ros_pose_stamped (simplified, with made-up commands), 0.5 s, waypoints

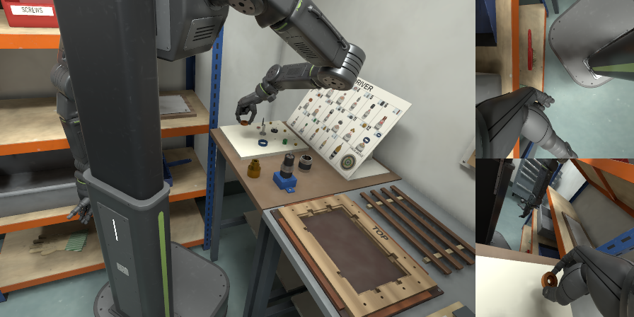R 384 -80 885, 0 0 -100, -29 96 0, 13, tips 13 22 104, 13 57 105, 6 37 54, -8 34 49, -18 33 44. L -111 273 585, -81 -5 -58, -56 -18 81, 81, tips 13 10 103, 18 -89 104, 3 -90 105, -11 -90 102, -24 -88 86. Base. Camera -521 -512 1375, 75 37 -55, 49 -87 9
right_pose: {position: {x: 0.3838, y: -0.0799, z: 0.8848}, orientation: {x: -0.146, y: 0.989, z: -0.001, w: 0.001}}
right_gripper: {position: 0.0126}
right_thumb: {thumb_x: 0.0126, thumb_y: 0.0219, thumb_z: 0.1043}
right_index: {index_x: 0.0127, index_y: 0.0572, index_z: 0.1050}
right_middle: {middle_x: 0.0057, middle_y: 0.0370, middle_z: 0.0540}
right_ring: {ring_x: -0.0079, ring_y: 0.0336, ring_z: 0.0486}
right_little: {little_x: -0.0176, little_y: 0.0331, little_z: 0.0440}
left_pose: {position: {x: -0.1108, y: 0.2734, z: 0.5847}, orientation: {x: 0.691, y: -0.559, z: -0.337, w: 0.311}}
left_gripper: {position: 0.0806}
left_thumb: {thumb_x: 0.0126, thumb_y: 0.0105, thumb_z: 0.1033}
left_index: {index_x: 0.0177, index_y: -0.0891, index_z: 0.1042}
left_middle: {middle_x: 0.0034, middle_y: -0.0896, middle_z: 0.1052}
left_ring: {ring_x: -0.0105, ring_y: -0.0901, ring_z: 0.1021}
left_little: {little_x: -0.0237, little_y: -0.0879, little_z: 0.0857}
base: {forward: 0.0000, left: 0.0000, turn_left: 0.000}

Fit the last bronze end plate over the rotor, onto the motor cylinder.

right_pose: {position: {x: 0.3191, y: -0.1800, z: 0.9415}, orientation: {x: -0.147, y: 0.989, z: 0.000, w: -0.003}}
right_gripper: {position: 0.0000}
right_thumb: {thumb_x: 0.0136, thumb_y: 0.0342, thumb_z: 0.1006}
right_index: {index_x: 0.0145, index_y: 0.0441, index_z: 0.1013}
right_middle: {middle_x: 0.0057, middle_y: 0.0377, middle_z: 0.0529}
right_ring: {ring_x: -0.0088, ring_y: 0.0352, ring_z: 0.0470}
right_little: {little_x: -0.0178, little_y: 0.0347, little_z: 0.0428}
left_pose: {position: {x: -0.1109, y: 0.2731, z: 0.5849}, orientation: {x: 0.691, y: -0.559, z: -0.337, w: 0.310}}
left_thumb: {thumb_x: 0.0126, thumb_y: 0.0104, thumb_z: 0.1033}
left_index: {index_x: 0.0177, index_y: -0.0890, index_z: 0.1042}
left_middle: {middle_x: 0.0034, middle_y: -0.0895, middle_z: 0.1052}
left_little: {little_x: -0.0236, little_y: -0.0879, little_z: 0.0857}
base: {forward: -0.0001, left: 0.0000, turn_left: 0.000}
